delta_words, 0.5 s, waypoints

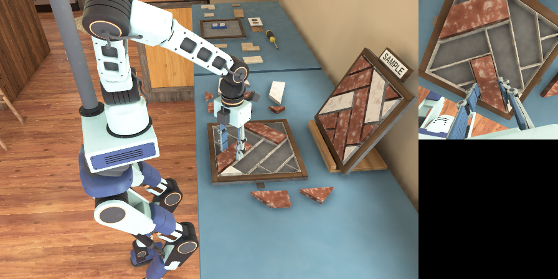R 52 705 809, 0 100 0, 74 0 -68, 51. Base. Camera 1609, -2 63 77, 100 3 0

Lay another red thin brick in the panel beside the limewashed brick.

R down 1 tipaway 0 open 15
